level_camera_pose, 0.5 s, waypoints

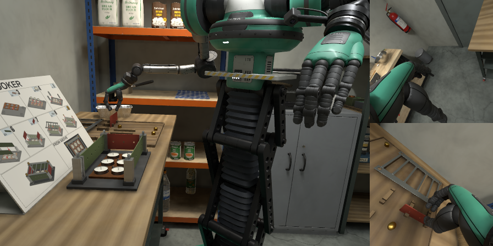R -341 239 1218, -5 100 1, -100 -5 4, 16, tips 15 31 124, 24 62 125, 6 63 125, -10 40 66, -22 40 59. L 219 78 419, 1 100 0, 66 0 75, 96, tips 15 12 123, 21 -106 124, 4 -106 125, -13 -107 122, -28 -104 102. Base. Camera 1191, 1 24 97, 100 -3 0
R415560555495600501400495504016t500500500i500500500m500500500r500500500l500500500 L555519355501600500566500575096t500500500i500500500m500500500r500500500l500500500 B500500500

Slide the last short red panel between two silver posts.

R415568555495600500400495504017t500501500i500499500m500499500
